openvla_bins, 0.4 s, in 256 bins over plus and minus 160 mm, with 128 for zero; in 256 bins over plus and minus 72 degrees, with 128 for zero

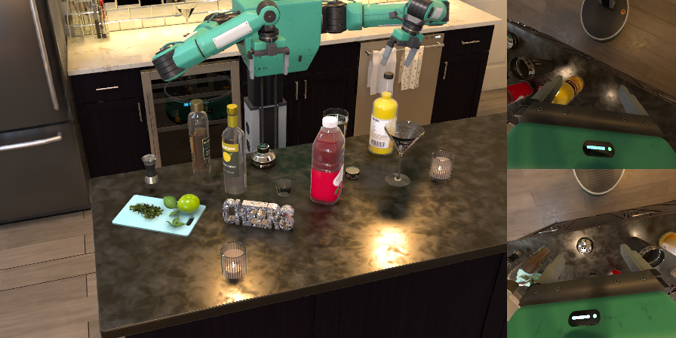R 52 -331 1957, 2 85 53, 96 -16 23, 110. L 517 -387 2061, -27 80 53, 84 -7 53, 110. Base. Camera 1042, -2 -85 -52

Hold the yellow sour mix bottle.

129 128 128 128 128 128 255 138 159 134 137 77 147 255 128 128 128
